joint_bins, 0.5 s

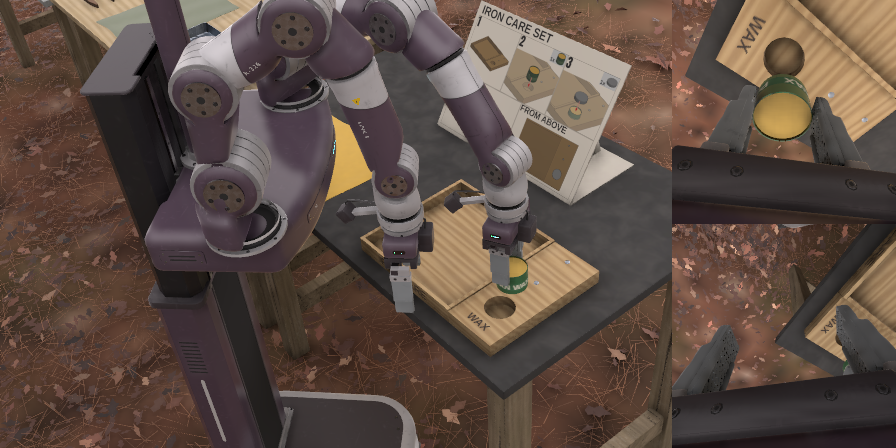R joints -3 1 44 120 0 14 3, 302 -176 1027, 0 0 -100, 0 100 0, 94. L joints -33 50 21 74 -1 35 14, 456 -64 957, 1 0 -100, 34 94 1, 52. Torso joints 836. Base. Camera 480 -1138 1993, -21 73 -64, 98 16 -14

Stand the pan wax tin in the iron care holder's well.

128 128 128 128 128 128 128 255 125 141 140 129 127 101 131 115 128 128 128 128
